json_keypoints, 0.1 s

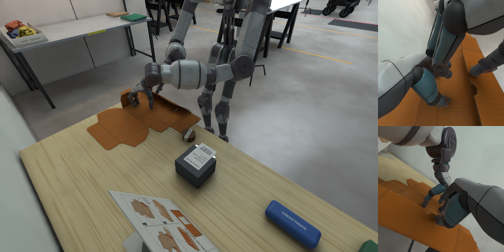R 618 -34 77, 52 -2 -86, 86 1 52, 40, tips 21 29 153, 30 89 154, 6 89 155. L 703 -35 22, -1 -1 -100, -34 94 -1, 77, tips 21 -8 153, 30 -105 154, 5 -106 154. Base. Camera 1155 770 643, -53 -52 -67, -69 73 -2
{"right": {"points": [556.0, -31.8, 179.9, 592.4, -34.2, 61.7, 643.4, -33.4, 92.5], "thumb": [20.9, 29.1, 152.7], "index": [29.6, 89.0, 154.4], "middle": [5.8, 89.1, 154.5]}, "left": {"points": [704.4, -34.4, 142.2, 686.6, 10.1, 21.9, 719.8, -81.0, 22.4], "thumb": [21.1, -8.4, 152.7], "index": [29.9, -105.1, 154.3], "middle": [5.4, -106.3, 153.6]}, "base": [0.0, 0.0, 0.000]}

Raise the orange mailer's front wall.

{"right": {"points": [535.5, -36.9, 189.3, 573.0, -39.2, 71.5, 623.5, -38.4, 102.4], "thumb": [22.0, 31.4, 152.2], "index": [29.6, 92.0, 154.4], "middle": [5.8, 92.1, 154.5]}, "left": {"points": [704.3, -32.8, 127.3, 686.4, 10.5, 7.2, 718.9, -77.7, 7.4], "thumb": [21.5, -10.9, 153.3], "index": [29.7, -105.8, 154.4], "middle": [5.3, -105.5, 154.0]}, "base": [0.0, 0.1, 0.000]}
